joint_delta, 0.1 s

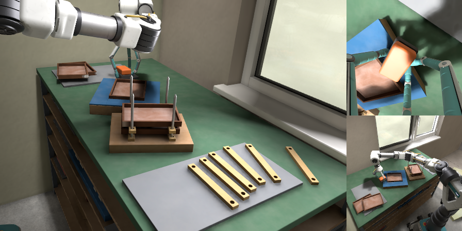R joints 63 64 -48 71 -107 108 -113, 524 -503 859, -16 0 -99, 40 -92 -7, 35, tips 0 -43 199, 4 13 194, -4 13 194. Torso joints 298. Base. Camera -730 -481 1290, 88 -17 -44, -15 -98 8

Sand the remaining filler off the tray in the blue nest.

R516471494494490512517485t500535492i491479493m509474491 B500500500
